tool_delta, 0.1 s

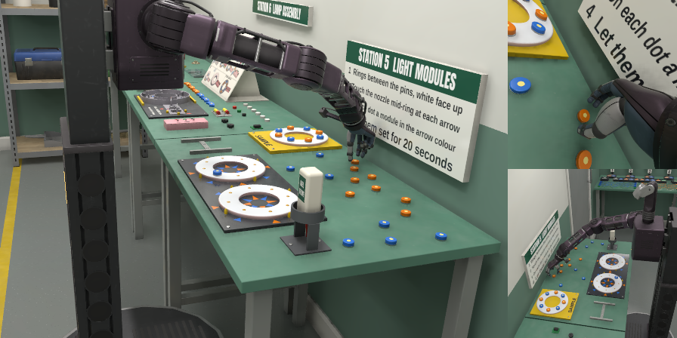R 315 496 1530, 0 100 0, 65 0 76, 42, tips 13 12 105, 20 67 106, 5 67 106, -8 34 56, -18 33 50. Base. Camera 1303, 1 34 94, 100 -4 0

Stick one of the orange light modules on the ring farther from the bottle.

R499500511500500500477t500512500i499488500m500488500r500500499l500500499 B500500500
